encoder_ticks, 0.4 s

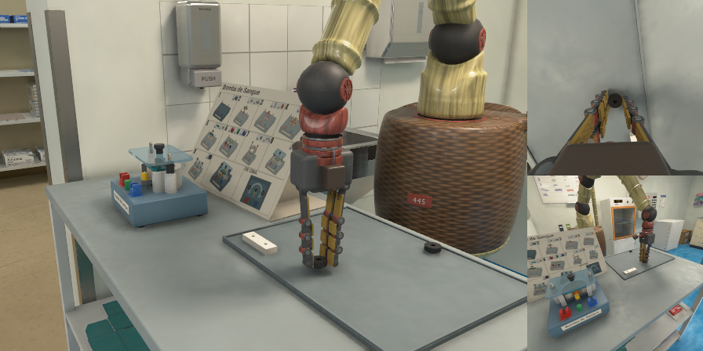R joints 0 34 32 77 0 37 -61, 670 -1 42, 0 0 -100, 87 -48 0, 27. Torso joints 313. Camera 1337 393 401, -76 -58 -28, -61 79 0
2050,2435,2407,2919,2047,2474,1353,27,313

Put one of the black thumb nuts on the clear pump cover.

2126,2394,2394,2938,2045,2514,1137,17,313
